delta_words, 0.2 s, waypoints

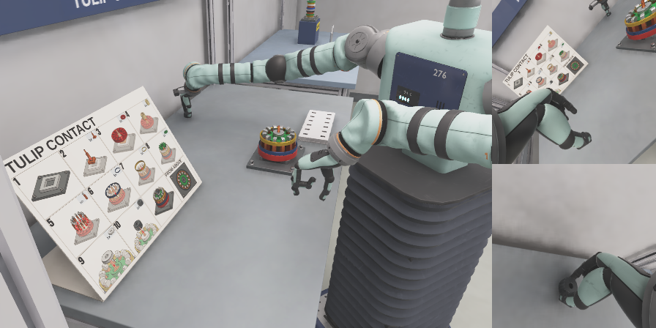R -226 548 1304, 0 100 0, -45 0 89, 14, tips 13 21 105, 13 58 105, 5 37 56. L 133 425 597, 0 100 0, 95 0 -32, 25, tips 13 -13 104, 13 -66 106, 5 -36 62. Base. Camera 563, 0 51 86, 100 -1 0

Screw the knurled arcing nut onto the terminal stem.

R right 1 up 12 near 1 ccw 1 close 14t500510498i501491497m500500498 L right 0 tipaway 0 open 1t500499500i500501500m500500500 B500500500
